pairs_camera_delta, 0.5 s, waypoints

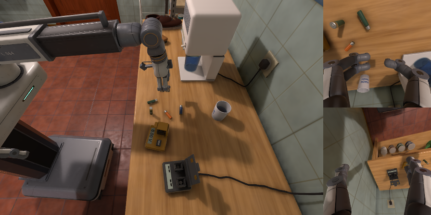R -303 151 256, 21 60 77, 15 -80 58, 126, tips 0 -75 146, 12 74 147, -12 74 147. L 24 -101 654, 22 51 83, 15 -86 49, 28, tips 0 23 129, 12 -22 130, -12 -22 130. Camera 589, 2 -56 -83

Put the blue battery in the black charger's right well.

R: position x=+0 y=+0 z=+0 | L: position x=+23 y=+30 z=+13 rotation rx=+8.7 ry=+21.2 rz=+28.6 grip=+1 thumb thumb_x=+0 thumb_y=+1 thumb_z=-1 index index_x=+0 index_y=+0 index_z=+0 middle middle_x=+0 middle_y=+0 middle_z=+0
